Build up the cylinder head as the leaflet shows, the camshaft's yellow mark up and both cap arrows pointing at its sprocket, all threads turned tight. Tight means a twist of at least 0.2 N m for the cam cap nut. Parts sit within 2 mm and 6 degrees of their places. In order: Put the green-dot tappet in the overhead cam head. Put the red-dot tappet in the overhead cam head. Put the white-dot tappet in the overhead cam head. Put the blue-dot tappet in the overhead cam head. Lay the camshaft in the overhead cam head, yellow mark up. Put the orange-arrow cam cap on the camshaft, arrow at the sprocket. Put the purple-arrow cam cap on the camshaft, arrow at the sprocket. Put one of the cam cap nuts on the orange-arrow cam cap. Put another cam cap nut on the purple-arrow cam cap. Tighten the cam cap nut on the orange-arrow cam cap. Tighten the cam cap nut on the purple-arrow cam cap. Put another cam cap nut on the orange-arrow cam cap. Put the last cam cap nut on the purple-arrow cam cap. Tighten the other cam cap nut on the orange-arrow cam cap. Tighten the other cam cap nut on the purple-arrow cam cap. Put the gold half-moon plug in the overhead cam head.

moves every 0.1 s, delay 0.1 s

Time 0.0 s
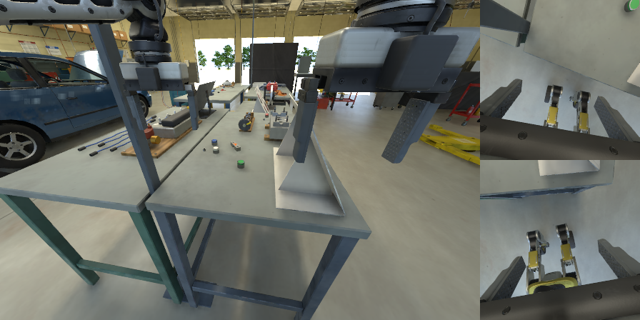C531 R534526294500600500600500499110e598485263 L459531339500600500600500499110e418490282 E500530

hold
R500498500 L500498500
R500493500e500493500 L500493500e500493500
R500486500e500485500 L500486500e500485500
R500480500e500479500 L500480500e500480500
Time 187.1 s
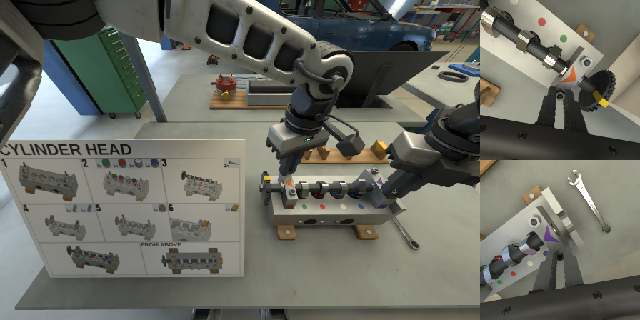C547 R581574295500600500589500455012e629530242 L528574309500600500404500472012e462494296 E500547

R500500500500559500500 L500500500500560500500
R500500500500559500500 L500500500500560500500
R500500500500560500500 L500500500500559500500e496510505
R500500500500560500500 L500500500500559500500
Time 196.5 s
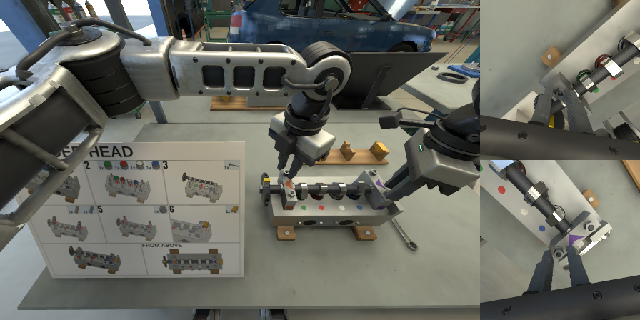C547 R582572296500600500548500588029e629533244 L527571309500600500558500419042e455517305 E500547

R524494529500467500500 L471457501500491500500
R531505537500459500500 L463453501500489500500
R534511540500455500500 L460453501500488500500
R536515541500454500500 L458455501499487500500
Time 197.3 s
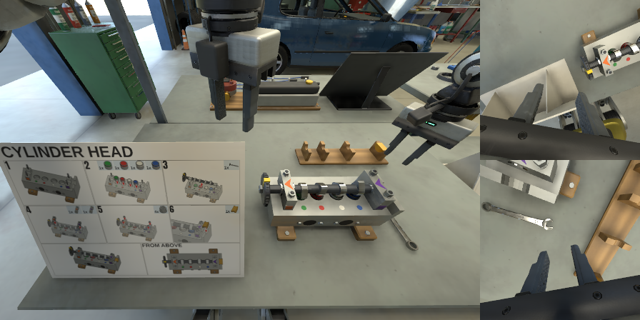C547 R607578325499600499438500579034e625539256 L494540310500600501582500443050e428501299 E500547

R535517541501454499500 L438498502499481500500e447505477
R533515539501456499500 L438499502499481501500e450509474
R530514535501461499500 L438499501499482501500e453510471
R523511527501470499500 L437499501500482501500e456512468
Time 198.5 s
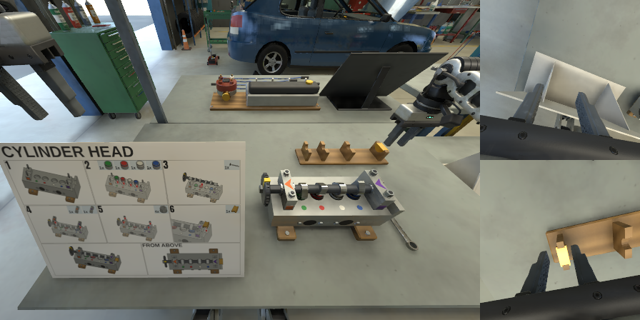C547 R627587348500600500400500500034e612541278 L420538312501600500599499517050e378513263 E500547

hold
hold
hold
hold
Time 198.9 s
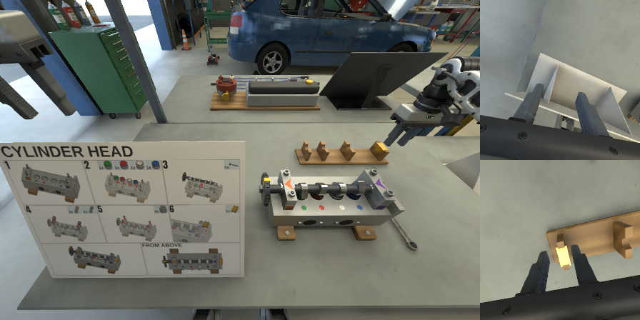C547 R627587348500600500400500500034e612541278 L418537312500600500598500519050e377513261 E500547

R499507501e499507501 Le502505502
R499514501
R499517501 L500500500
R500514501
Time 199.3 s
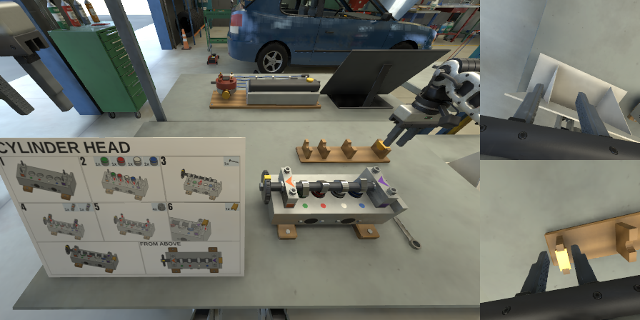C548 R627590349500600500400500500034e612542278 L418535312500600500598500519050e378512261 E500547

R500514500500499500500
R499512500
hold
R500502500
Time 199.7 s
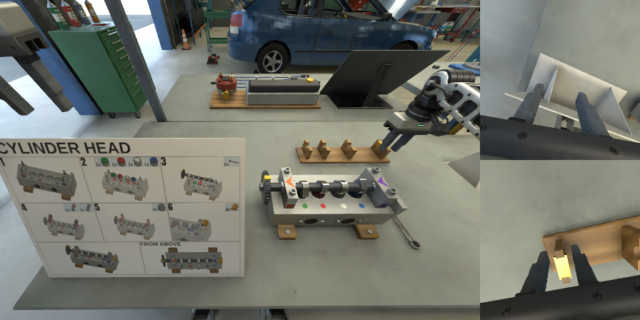C547 R627595349500600500400500499034e612543278 L418535312500600500598500519050e378513261 E500547

hold
R500500500500500500466
L500500500500499500500
hold
hold
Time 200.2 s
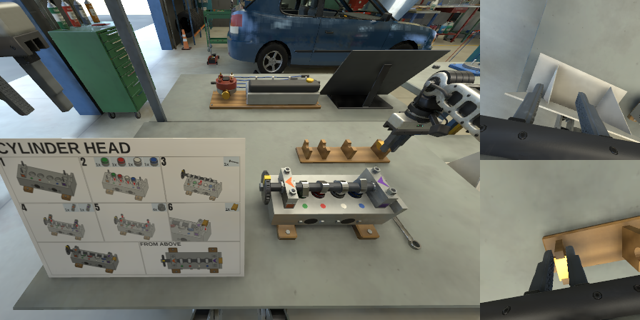C547 R627595349500600500400500500019e612543278 L418535312500600500598500519050e378513261 E500547

R500498500
R500493500
R500488500
R500486500
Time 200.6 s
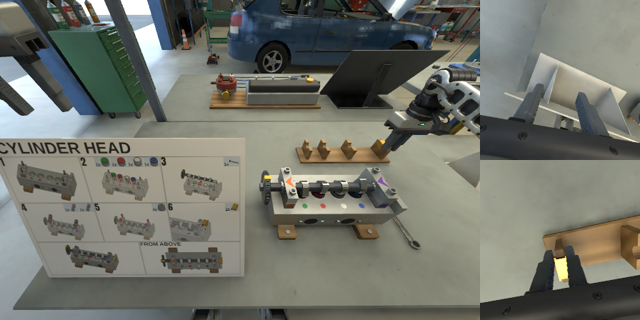C547 R627592349500600500400500499018e612542278 L418535312500600500598500520050e378513261 E500547

R500484500
R500481500
R500484500
hold
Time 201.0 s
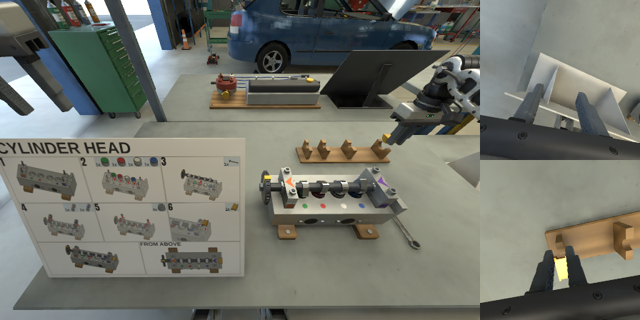C547 R627585349500600500400500499018e612540279 L418535312500600500598500520050e378513261 E500547

hold
R500500500
hold
R497498495
R491495487
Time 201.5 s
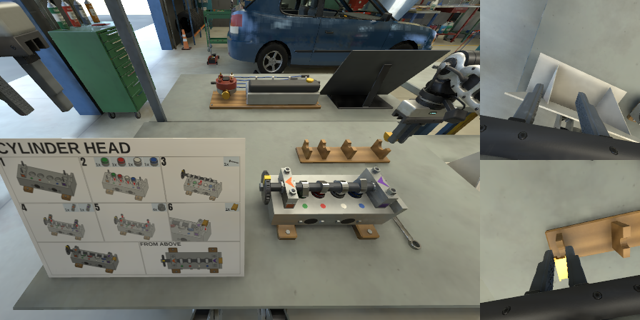C547 R627585349500600500400500499018e613540278 L418535312500600500598500520050e378513261 E500547

R482492475
R474488463
R468485454
R465483451
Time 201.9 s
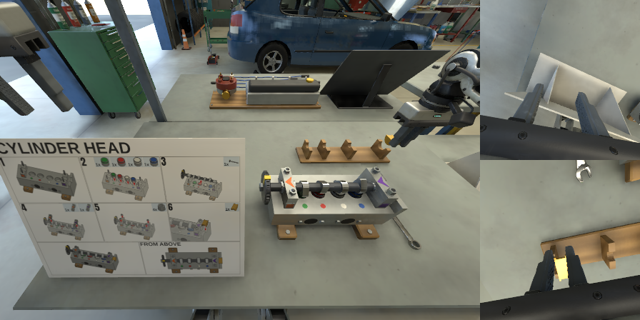C547 R620581339501600500400501499018e619540268 L418535312500600500598500520050e378513261 E500547

R465483450499499501500
R464484450
R464483450
R464483450
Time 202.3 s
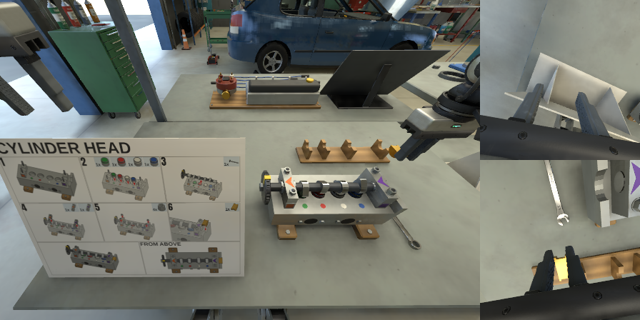C547 R603574316501600501400501498018e628535248 L418535312500600500598500520050e378513261 E500547

R467487454
R473496462498499501500
R482507474
R491517488
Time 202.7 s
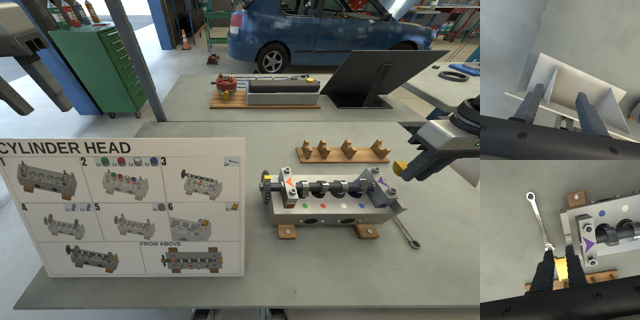C547 R590570298501600500400501498018e630530239 L418535312500600500598500520050e378513261 E500547

R498519497
R500511501
hold
hold
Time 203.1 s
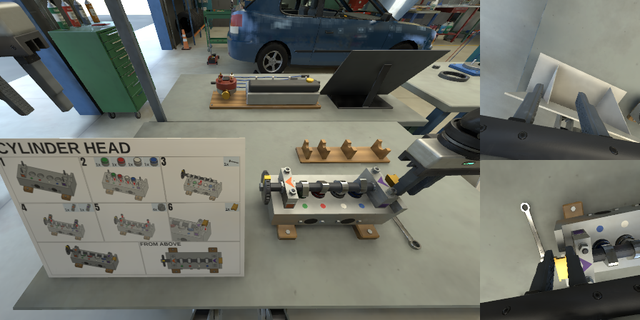C547 R589576296500600499400500498018e630530238 L418535312500600500598500520050e378513261 E500547

hold
R499502500
R498505500
R498506500501500500500
R499506500
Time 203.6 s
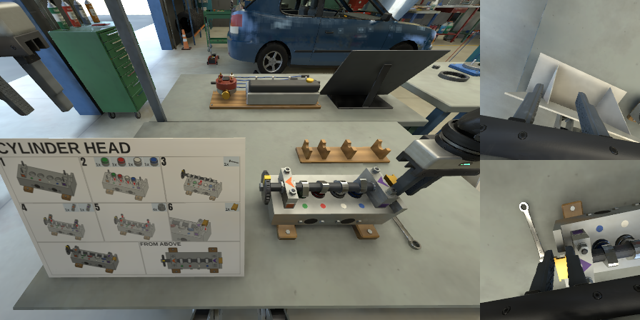C547 R589577296500600499400500498018e630530238 L418535312500600500598500520050e378513261 E500547

R499505500
R500505500
hold
hold
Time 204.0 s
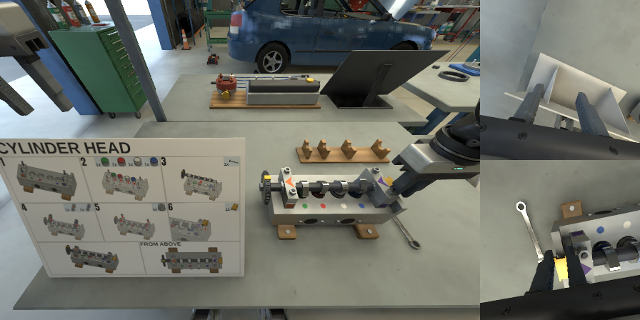C547 R588579296500600500400500498018e630530238 L418535312500600500598500520050e378513261 E500547

R501496500
R501492500
R501493500
hold
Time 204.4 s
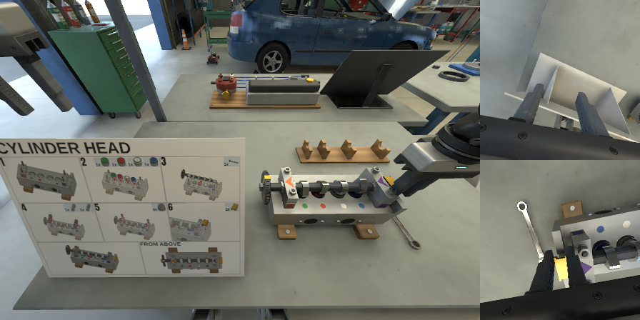C547 R589577296500600500400500498018e630530238 L418535312500600500598500520050e378513261 E500547

hold
hold
R499502500
R499505500
R499506500
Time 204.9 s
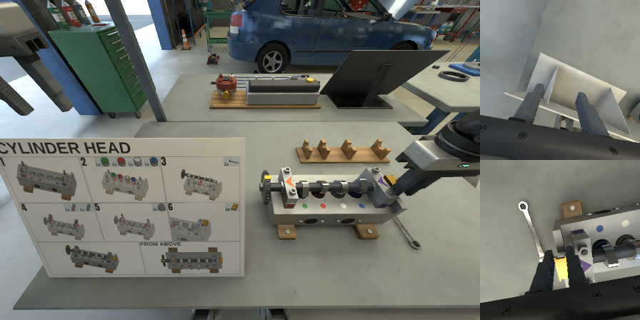C547 R589577296500600500400500498018e630530238 L418535312500600500598500520050e378513261 E500547

R500506500
hold
hold
hold
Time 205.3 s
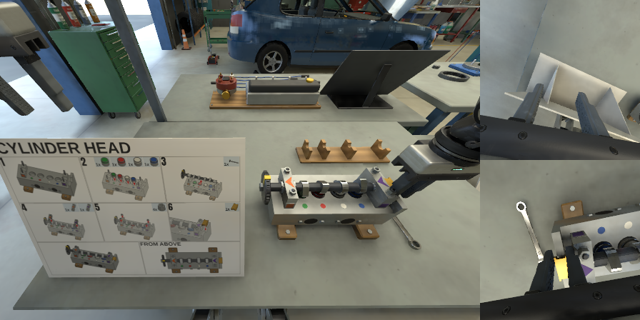C547 R588579296500600500400500498018e630530238 L418535312500600500598500520050e378513261 E500547

R500502500
R500504500
R500504500
R500504500
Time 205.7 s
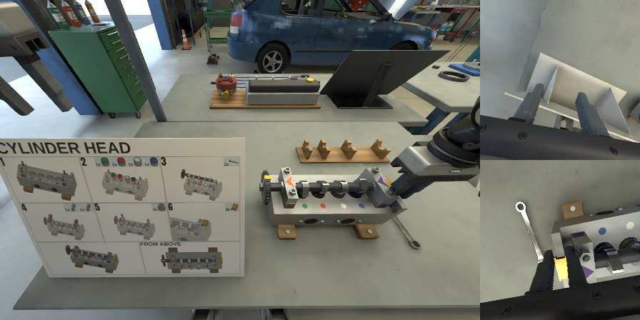C547 R588580296500600500400500498018e630530237 L418535312500600500598500520050e378513261 E500547

hold
hold
hold
R500500500499500500510
R500500500499500500503
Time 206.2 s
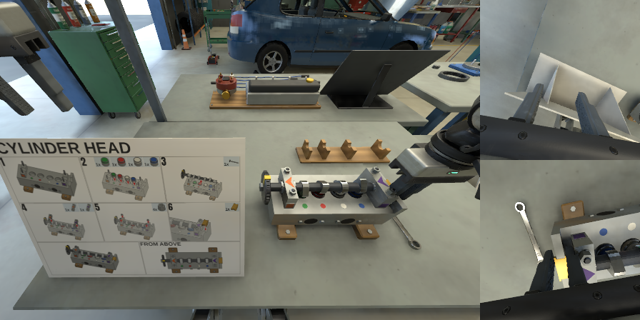C547 R589581296500600500400500498018e630530238 L418535312500600500598500520050e378513261 E500547

hold
R498500500
R500500498
R500500494
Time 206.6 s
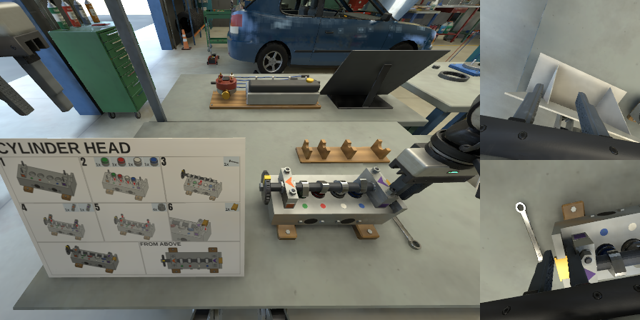C547 R589581296500600499400500498021e630530238 L418535312500600500598500520050e378513261 E500547

R500500489500500500500
R500500486
R501496486
R501489492
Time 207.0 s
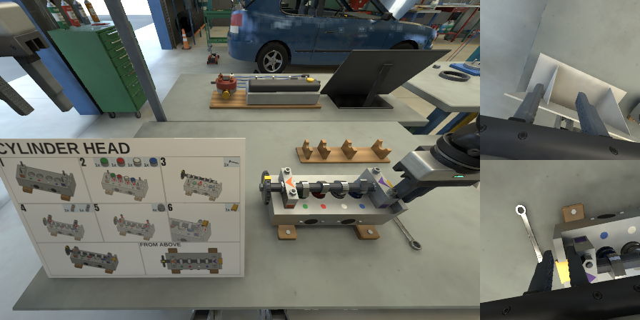C548 R589581294499600500400499498021e630528234 L418536312500600500598500520050e378513261 E500547

R502482499
R503479500
R503483500
R501491500
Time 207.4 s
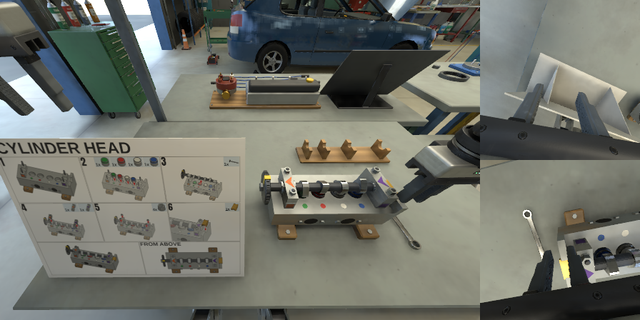C547 R590574292500600499400500498021e630526233 L418535312500600500598500520050e378513261 E500547

hold
hold
hold
R503492502
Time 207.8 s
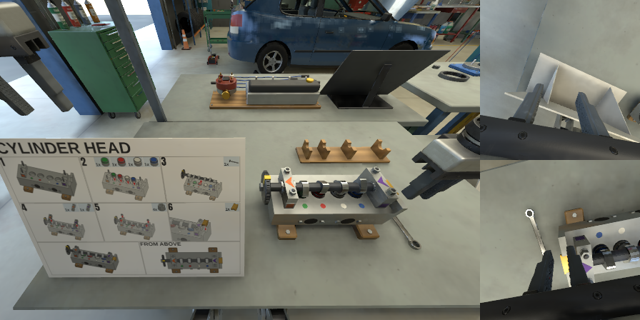C547 R590572292500600499400500498021e630526233 L418535312500600500598500520050e378513261 E500547

R509484507500500500540
R521484519500500500540
R533489529500500500540
R540493534500500500521
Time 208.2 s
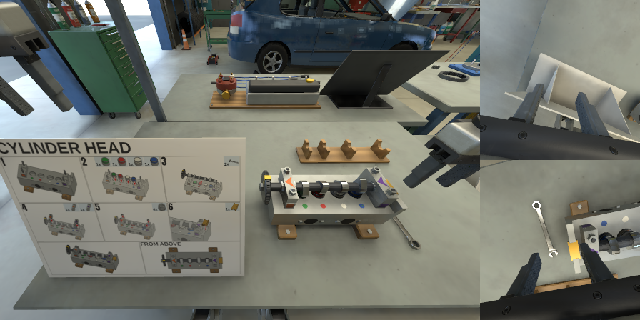C547 R596567297500600499400500498069e630528235 L418535312500600500598500520050e378513261 E500547

R540495534501500500500
R531496528
R522497519
R512498510
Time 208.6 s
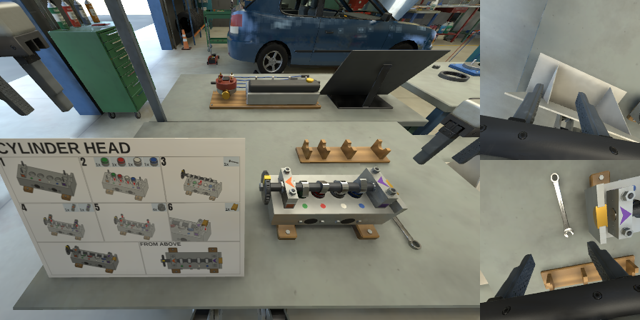C547 R612564310499600499400499498080e629532244 L418535312500600500598500520050e378513261 E500547

hold
hold
hold
hold
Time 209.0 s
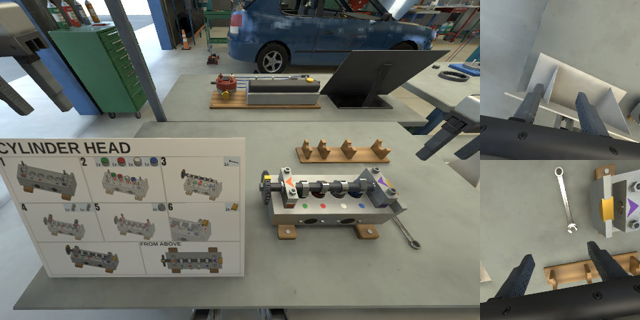C547 R613564311500600500400500498080e629533245 L418535312500600500598500520050e378513261 E500547

hold
hold
hold
hold
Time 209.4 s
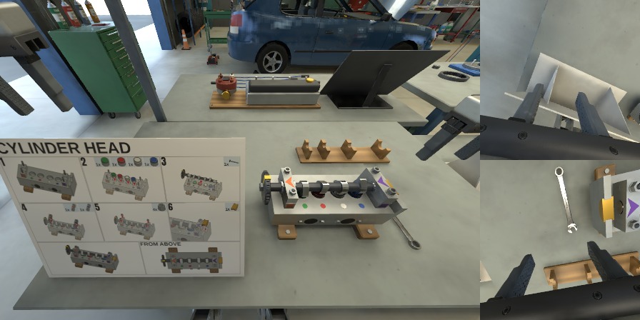C547 R613564311500600500400500498080e629533245 L418535312500600500598500520050e378513261 E500547

hold
hold
hold
hold
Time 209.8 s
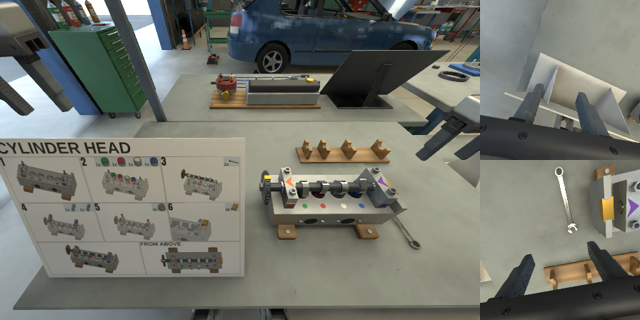C547 R613564311500600500400500498080e629533245 L418535312500600500598500520050e378513261 E500547

done
